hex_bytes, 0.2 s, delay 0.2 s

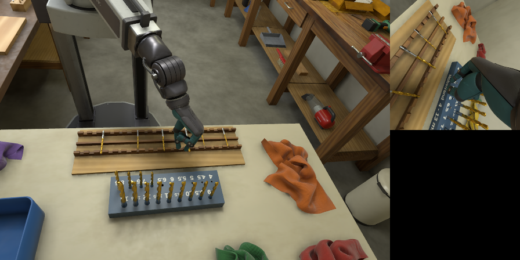R 48 577 422, -24 88 -41, 97 17 -19, 0, tips 20 37 122, 21 61 123, 6 29 74, -9 26 81, -17 28 71. Base. Camera 1468, 11 75 65, 99 -15 0

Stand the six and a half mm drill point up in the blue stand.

8DD8487F879599472BFFF800800800800800800800800800800800800800800800800800800
